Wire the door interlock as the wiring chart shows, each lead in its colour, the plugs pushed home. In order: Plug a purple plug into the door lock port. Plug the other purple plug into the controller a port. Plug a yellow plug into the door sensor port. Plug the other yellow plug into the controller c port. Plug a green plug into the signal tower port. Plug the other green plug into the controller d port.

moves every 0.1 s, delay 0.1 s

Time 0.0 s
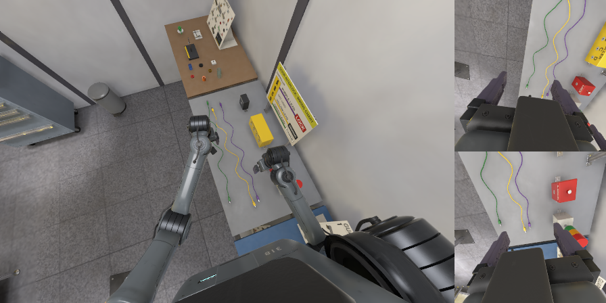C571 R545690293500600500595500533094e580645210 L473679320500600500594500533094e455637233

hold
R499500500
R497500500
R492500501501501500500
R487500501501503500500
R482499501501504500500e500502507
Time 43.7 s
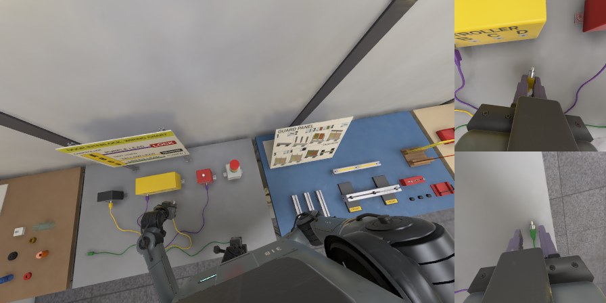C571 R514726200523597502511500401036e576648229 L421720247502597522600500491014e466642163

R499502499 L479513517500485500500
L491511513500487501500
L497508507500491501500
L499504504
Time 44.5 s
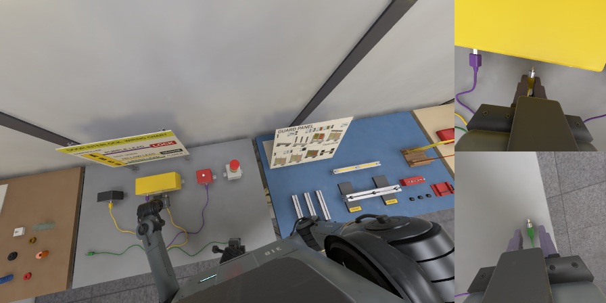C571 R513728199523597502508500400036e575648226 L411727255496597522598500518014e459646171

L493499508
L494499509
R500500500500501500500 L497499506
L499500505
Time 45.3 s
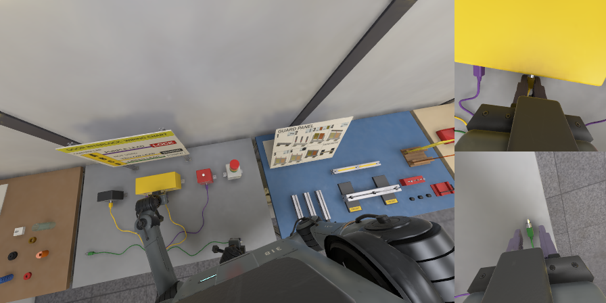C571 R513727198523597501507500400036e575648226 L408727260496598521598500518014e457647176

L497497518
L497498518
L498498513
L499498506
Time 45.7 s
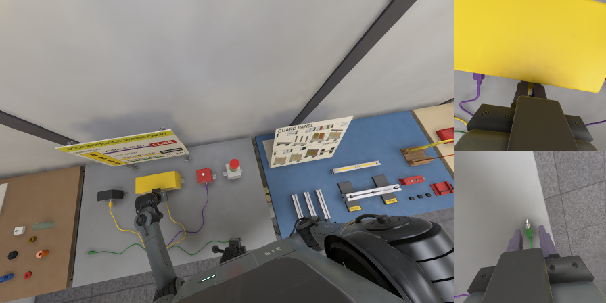C572 R513727198523597501507500400036e575648226 L408727262496598519598500518014e455647179

L500499500
L500499498
hold
hold
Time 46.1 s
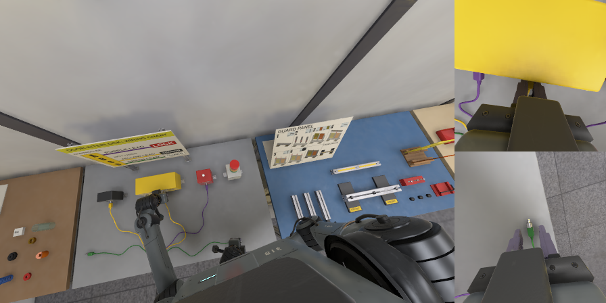C571 R513728199523597501507500400036e575648226 L408727261496598522598500518014e456647176

R496508502500500500492 L500499500
R493516504 L500500500
R494519502
R497519502 L500500500
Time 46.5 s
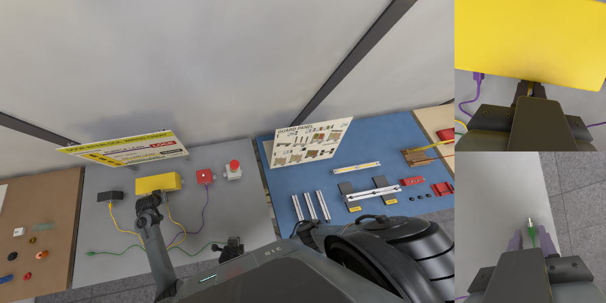C571 R512731200523597501507500400036e574648222 L408727261496597522598500518014e456647176

R499515501
R499509500
hold
R500502500500500501472 L500500500500500500522
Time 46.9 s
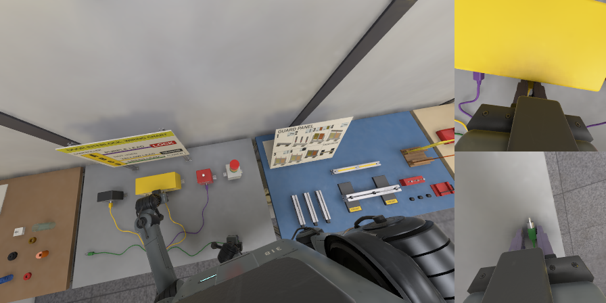C571 R511737200523597501507500400028e573647216 L408727261496597522598500518014e456647176

hold
hold
hold
hold
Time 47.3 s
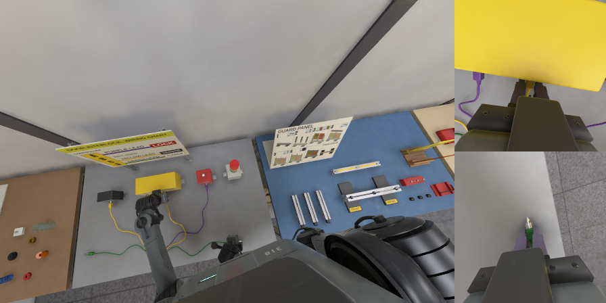C571 R511737200522598502507500400014e573647216 L408727261496597522598500518028e456647176

hold
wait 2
R500491503500497500500 L500490495500499500500
R500480508500493500500 L499480489500497500500
R500472517500487500500 L494475480500493500500
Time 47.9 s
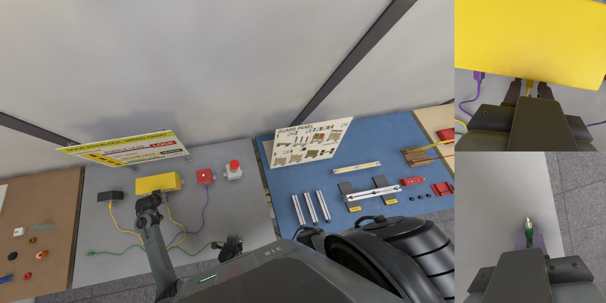C571 R511736200522598502509500400014e574647218 L408725261496597522598500518036e457647176

R501470527500480499500 L487475473500488500500
R501475537500475499500 L475481465500483500500
R501483543500472499500 L466489460500479500500
R500490546500470499500 L461497458499477500500
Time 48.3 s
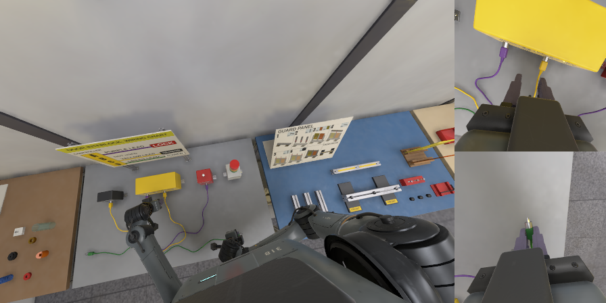C571 R511724211520598508536501407014e575648238 L402715249492597521594500535036e466645173

R500495547500470500500 L459501459499477500500e500502509
R500497548500471500500 L458503459500477500500e494503510
R500497548500471500500 L458503459500478500500e491504511
R500497548500470500500 L458502458500478500500e487504511
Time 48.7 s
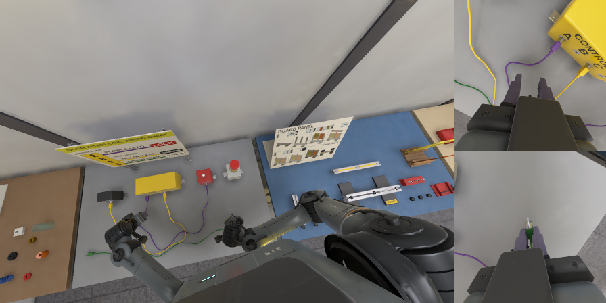C571 R511721232515597517573500432014e582645249 L384715231486597517576500565036e468646178

R500498548500470500500 L458502459500477500500e483504510
R500500547500471500500 L458502459500477501500e480504508
R500502547500471500500 L458503459499478501500
R499507545500472500500e515497489 L459506459499478500500
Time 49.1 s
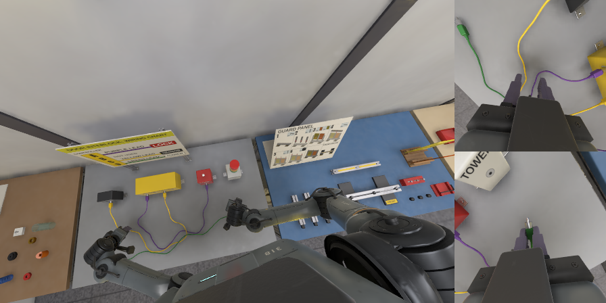C571 R511720253507597521596500471014e592642250 L366716213481597512549499587036e461647183

R498511540500475501500e508499491 L459509460500477500500
R497513530500480501500 L463513464500477501500
R498512519500485500500 L468517469499478501500
R499508510500491500500 L476518475499482500500
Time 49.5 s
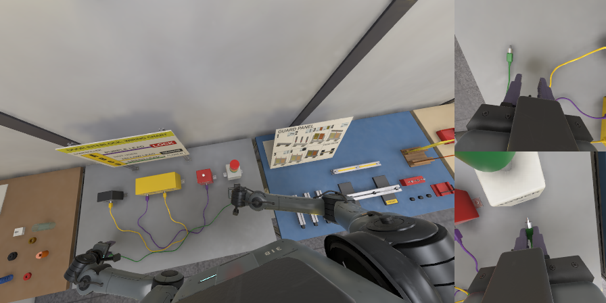C571 R510724270498597522600500508014e596641246 L348720196478597504517499599036e448648184

R499504506500495500500 L482515483500486500500
L490511490500490501500
L495506494499495501500
L499503498499498500500
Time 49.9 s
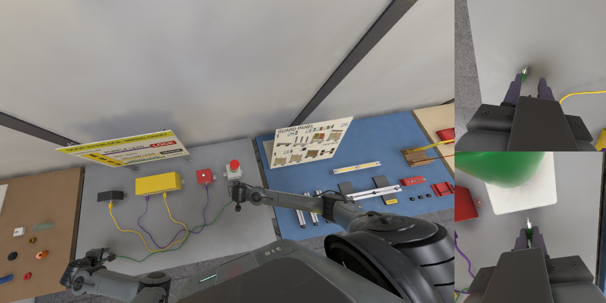C571 R510726273496597522598500518014e596642246 L340727188477597499494500600036e439647183

R500500500 L499501500
hold
hold
hold
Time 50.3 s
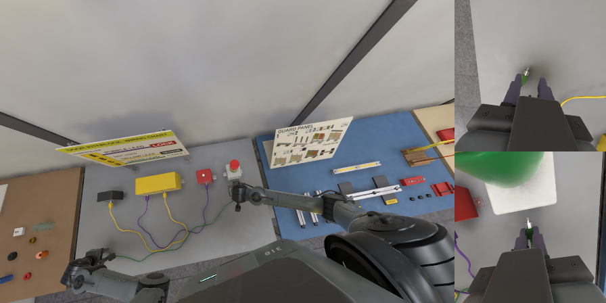C571 R510726273496597522598500517014e596642246 L339727187478597498493500600036e438647182

R501500505
R502499509
R502499508499499500500
R500500505
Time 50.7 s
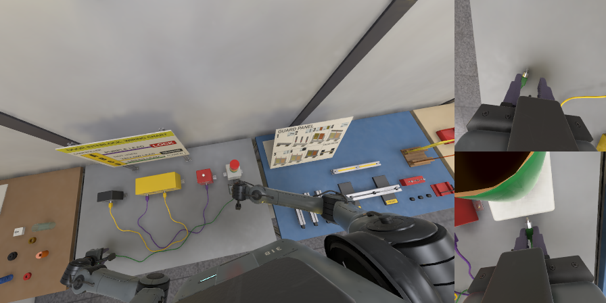C571 R510726276496597522598500518014e596642246 L339727187477597498493500600036e438647182

R499500505500500500500
R498500507
R499500508
R499499510
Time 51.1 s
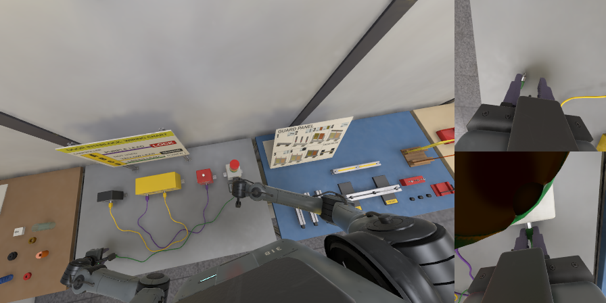C571 R510726278496598521598500518014e595642245 L339727187477597498493500600036e438647182

R498498515
R497498518
R497498518
R498498512
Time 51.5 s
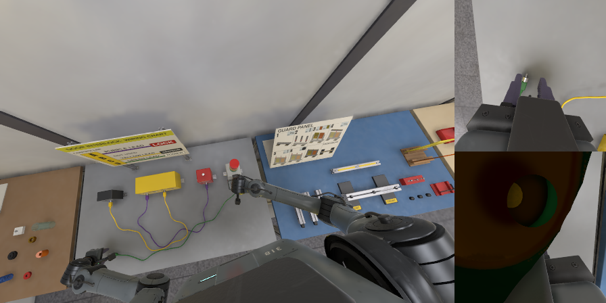C571 R509726280497598520598500519014e593643244 L340727187478597498493501600036e438647183

R499499506
R501499499
R501499497
R501499497
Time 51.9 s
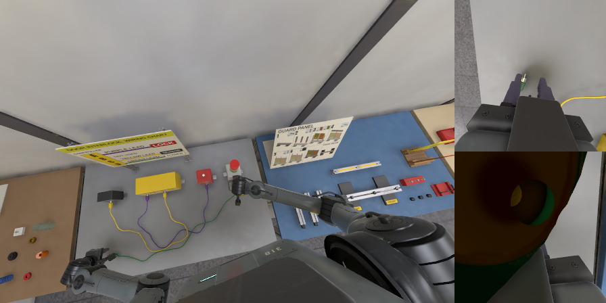C571 R509726280496598521598500518014e594643244 L339727187477597498493500600036e438647182

hold
hold
hold
R501500499 L509502495500503500492
R500500500 L516505491500506500500
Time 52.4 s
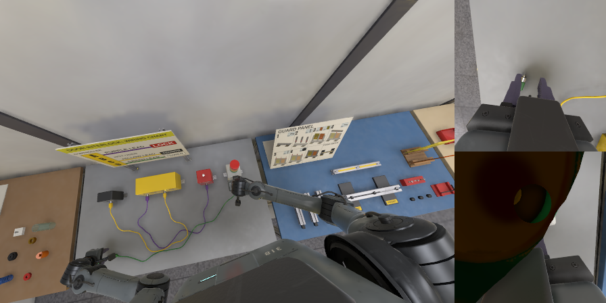C571 R509726280496598522598500518014e594643245 L340727187477597498493500600036e438647182

L518510490500507500500
L513513493501507500500
L507517496500507500500
L502518499500507500500
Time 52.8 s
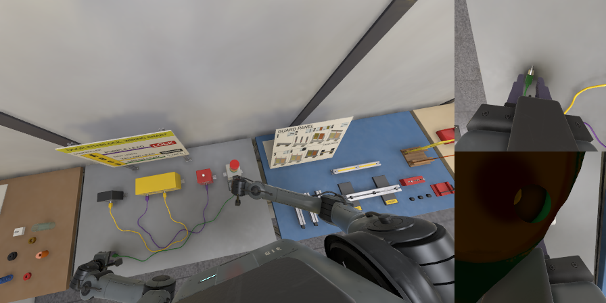C571 R509726280496598522598500518014e594643245 L346732183477597501504500600028e443648181

L500513500500505500500
L500509500
L500504500500501500500
hold
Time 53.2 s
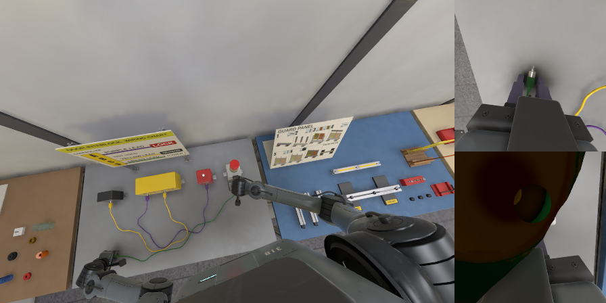C571 R509726280496598522598500518014e594643245 L346737183477597502510500600028e441647179

hold
R500500500500500500522 L500500500500500500472
hold
hold
hold
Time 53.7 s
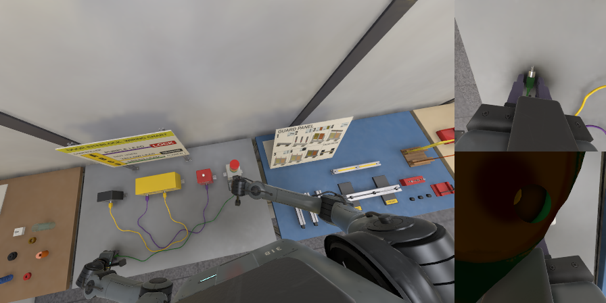C571 R509726280496598522598500518025e594643245 L346737184478597502510500599027e441647179

hold
hold
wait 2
R501491495 L502490501500503500500
R502480490 L506479504500506500500
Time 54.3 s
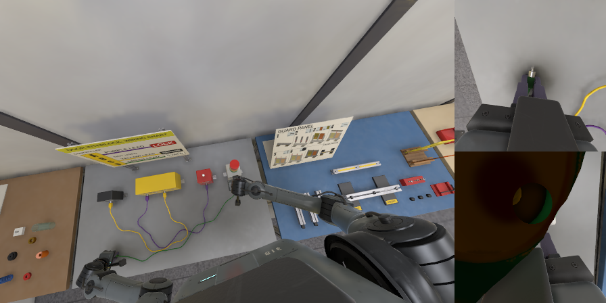C571 R509726280496598522598500518036e594643245 L346737184478597502510500599014e441647179

R504470485 L513473511500510500500
R504464481 L521471519500514500500
R504461479 L531476527500516500500
R504462478 L539484532500517499500
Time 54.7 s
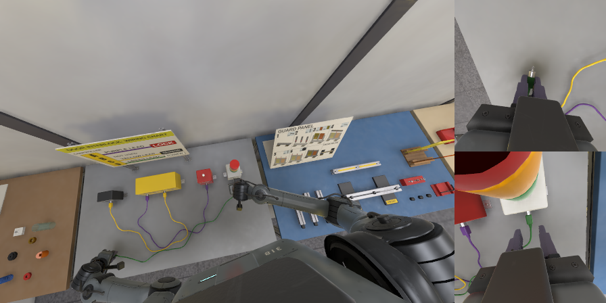C571 R511714273496598522598500518036e600641243 L352726188478597505525500597014e450648180

R505468481 L543492536500517499500
R504475485 L544496538500516500500
R501485490 L544498538501516500500e529492486
R501492494 L543498537501516500500e519491473
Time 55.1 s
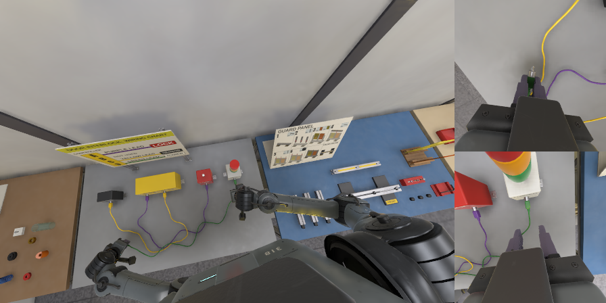C571 R512700265496598522598500518036e605638244 L370721203480597510548501588014e465646179

L543498537500516500500e512490469
L544499537500516499500e510491476
L545499538501516499500
L544498538501517500500
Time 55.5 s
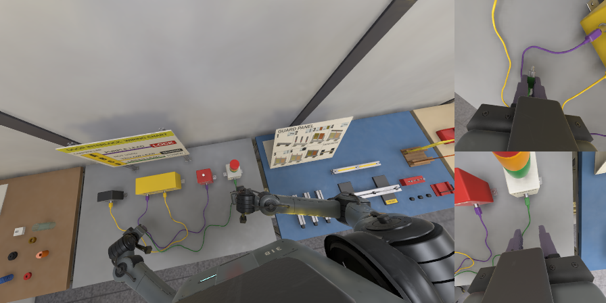C571 R513698263496598522598500518036e605638245 L389720219483597515568501574014e472642167

L543498537500517500500
L543498537500516500500
L542500539500516500500
L540503539500516499500
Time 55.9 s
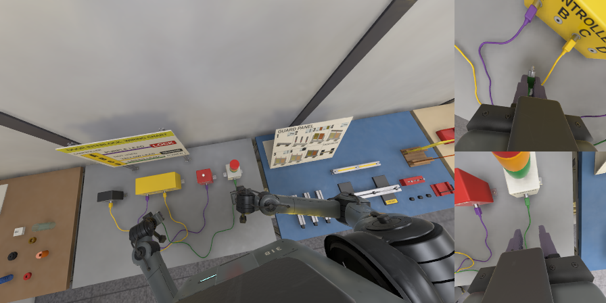C571 R513698264496598522598500518036e605638245 L408719236487597519584501555014e470640159

L532507537500516499500
L523511534500516500500
L512513526501515500500
L503512518501513500500
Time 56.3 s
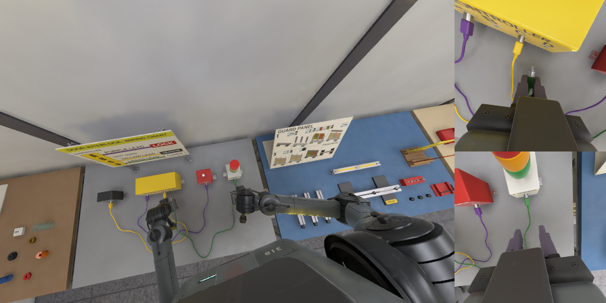C571 R513698264496598522598500518036e605638245 L422723252492598521595501532014e461642161

L500509510500509499500
L499505505500505499500
hold
L500500500500501500500
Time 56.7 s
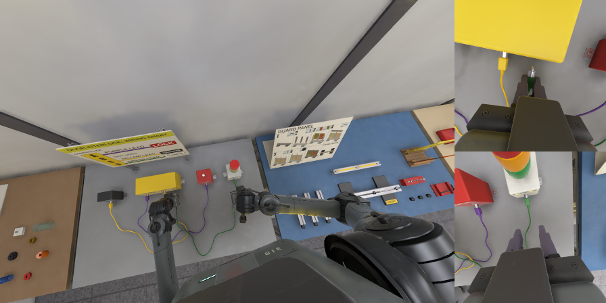C571 R513698264496598522598500518036e605638245 L423727257496597522598500518014e458644166

hold
hold
L496499504
L492499507
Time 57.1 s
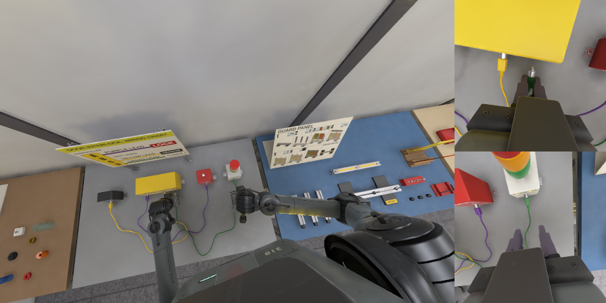C571 R513698264496598522598500518036e605638245 L423727257496597522598500518014e458645166

L493500507
L497500505
L500500504
L499500506500500501500
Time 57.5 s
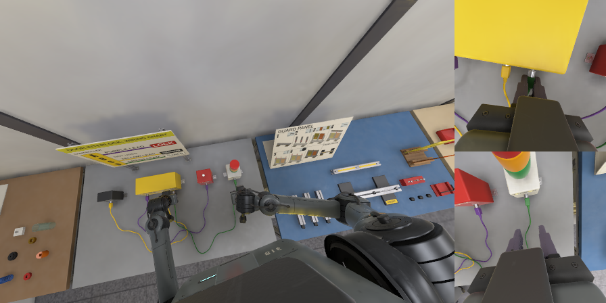C571 R513698264496598522598500518036e605638245 L421727260496597522598500518014e457645169

L498499508
L498498511
L498498515
L497498518
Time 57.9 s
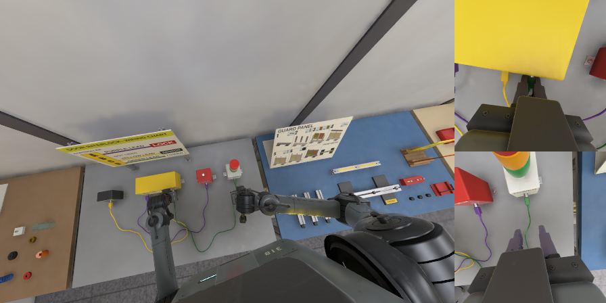C571 R513698263496598521598500518036e605638245 L420727262496598521598500518014e455646171

L497498517
hold
L499498505
R499499504 L501499499
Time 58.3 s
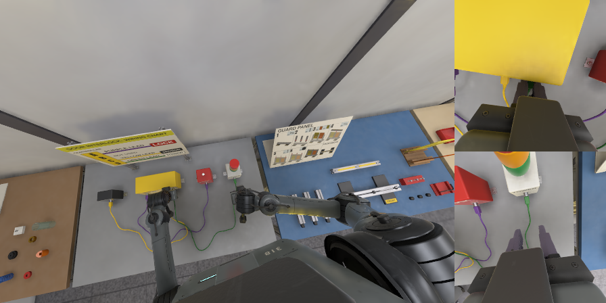C572 R513698263496598521598500518036e605638245 L420727264496598520598500518014e454646173

L501498497
hold
hold
L501498498500500500522
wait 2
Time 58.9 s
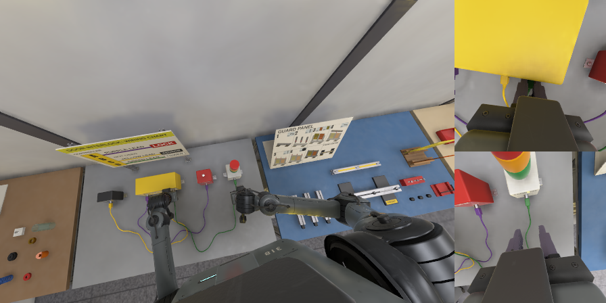C571 R512698264496598522598500518036e605638245 L420727263495597522598501518014e455646171

hold
hold
hold
L500495498500499500500
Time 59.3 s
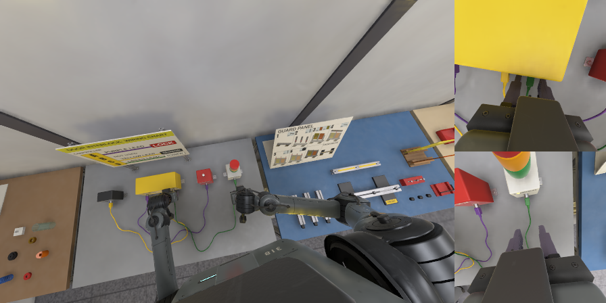C571 R513698264496598522598500518036e605638245 L420726263495597522598501518036e455646171

L501486494500497500500
L503475489500495499500
L504466484500492499500
L504462479500490500500
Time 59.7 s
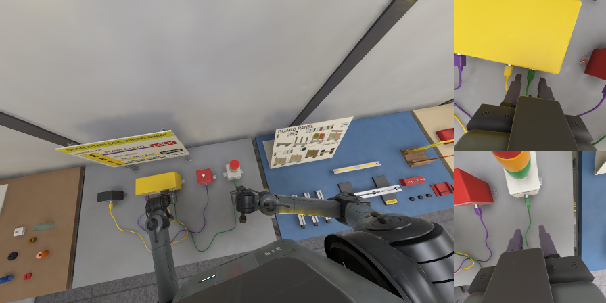C571 R513698264496598522598500518036e605638245 L421720260495597522598500522036e459645168

L504461477500490500500
L504464477500490500500
L503468479500490500500
L503478485500493500500
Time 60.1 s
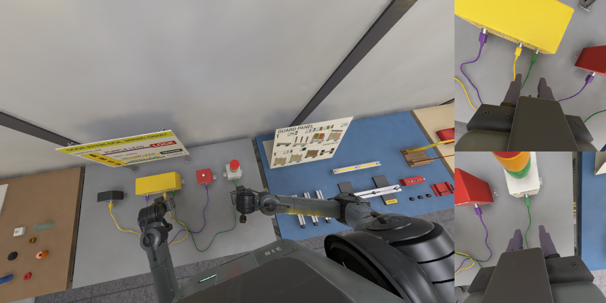C571 R513698264496598522598500518036e605638245 L423703251492597521593500536036e465640157

L502490493
L500498499499499500500
hold
L500501500500500500500
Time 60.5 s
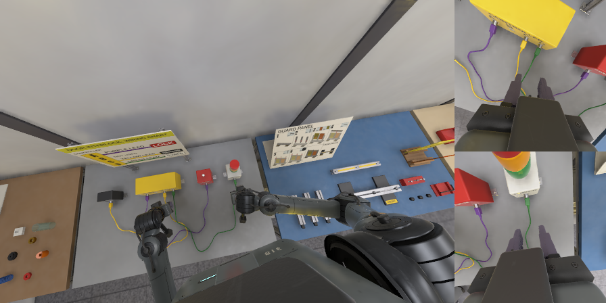C571 R513698264496598522598500518036e605638245 L424698247490597520590500543036e466638153

hold
hold
hold
hold
